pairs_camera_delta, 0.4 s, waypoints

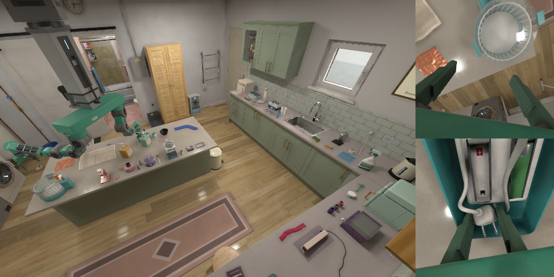R -1009 2 2308, -8 85 52, 73 40 -55, 41. L -1693 254 1499, 4 78 63, -25 62 -75, 104. Base. Camera 2287, -4 -78 -63

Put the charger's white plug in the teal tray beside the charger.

R: position x=+1 y=-25 z=-18 rotation rx=+0.0 ry=+0.1 rz=+0.1 grip=+1 | L: position x=+0 y=+0 z=+0 | base forward=+0 left=+0 turn_left=+0.0
